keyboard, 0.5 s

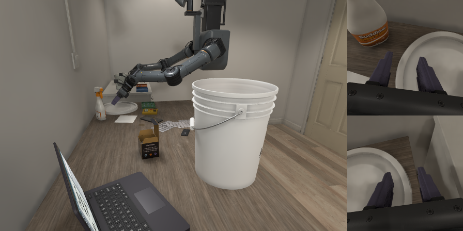R -466 394 1677, -68 73 -9, -14 0 99, 46. L -428 395 1398, -68 73 -9, -13 0 99, 46. Base. Camera 489, 0 33 94, 100 0 0

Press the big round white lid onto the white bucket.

R> d7 f51 s3 e1 L> d6 f51 s2
